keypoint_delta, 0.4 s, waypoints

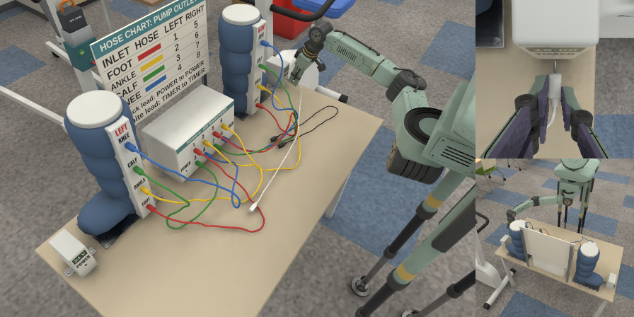R 257 853 1188, -23 96 17, 59 0 81, 13. Base. Camera 913, 1 76 65, 100 -2 0

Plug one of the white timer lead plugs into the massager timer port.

R483500512504500506496500495 B500500500
